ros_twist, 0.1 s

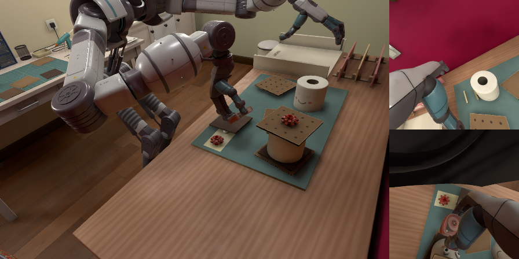R 716 -301 923, 69 -28 -67, -59 34 -74, 66, tips 22 13 153, 30 100 155, 6 100 155. L 859 118 1022, 0 0 -100, -100 0 0, 119, tips 21 44 130, 30 -160 130, 6 -160 132. Base. Camera 951 -938 1396, -42 67 -61, 88 47 -9

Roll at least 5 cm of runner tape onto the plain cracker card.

right_twist: {linear: {x: 0.110, y: 0.157, z: -0.021}, angular: {x: -1.11, y: -0.19, z: 0.68}}
right_gripper: {position: 0.052}
right_thumb: {thumb_x: 0.000, thumb_y: 0.000, thumb_z: 0.000}
right_index: {index_x: 0.000, index_y: 0.000, index_z: 0.000}
right_middle: {middle_x: 0.000, middle_y: 0.000, middle_z: 0.000}
left_twist: {linear: {x: 0.000, y: 0.000, z: 0.000}, angular: {x: 0.00, y: 0.00, z: 0.00}}
left_gripper: {position: 0.119}
left_thumb: {thumb_x: 0.000, thumb_y: 0.000, thumb_z: 0.000}
left_index: {index_x: 0.000, index_y: 0.000, index_z: 0.000}
left_middle: {middle_x: 0.000, middle_y: 0.000, middle_z: 0.000}
cmd_vel: {linear: {x: 0.000, y: 0.000}, angular: {z: 0.00}}
